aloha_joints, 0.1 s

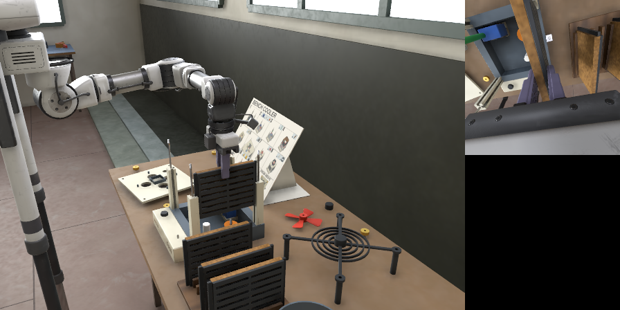R joints -10 94 87 102 85 92 -93, 618 -333 243, 0 0 -100, 0 -100 0, 17. Torso joints 690. Base. Camera 231 -1260 725, 38 84 -40, 91 -42 -2
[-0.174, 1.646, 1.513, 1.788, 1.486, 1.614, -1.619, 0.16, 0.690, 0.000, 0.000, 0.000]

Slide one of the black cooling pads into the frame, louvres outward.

[-0.175, 1.603, 1.572, 1.798, 1.543, 1.564, -1.623, 0.08, 0.690, 0.000, 0.000, 0.000]
